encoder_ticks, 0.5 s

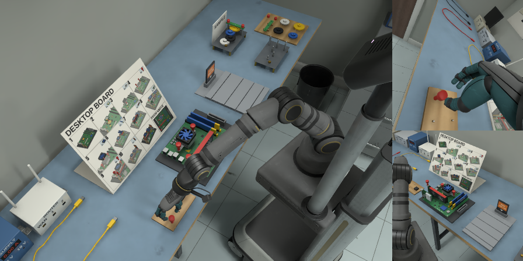R joints -54 37 21 84 -16 25 3, 239 543 79, 1 0 -100, 23 97 0, 29, tips 12 18 104, 20 60 106, 5 60 105. Torso joints 523. Base. Camera -177 807 1157, 45 -41 -79, -67 -74 0
1432,2468,2286,3001,1863,2332,2078,29,12,18,104,20,60,106,5,60,105,523,0,0,2048

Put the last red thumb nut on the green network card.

1422,2494,2271,3013,1854,2292,2088,28,12,19,104,20,58,106,5,60,105,523,0,0,2048
